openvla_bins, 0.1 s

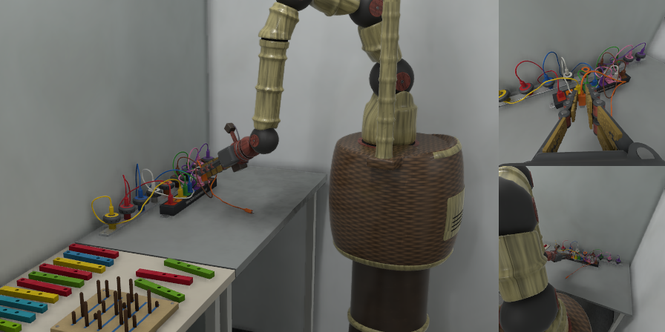R -135 14 2098, -64 32 70, 68 -20 71, 16. Base. Camera 734, 0 -96 -28

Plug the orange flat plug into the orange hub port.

115 128 130 136 108 136 0 128 128 128
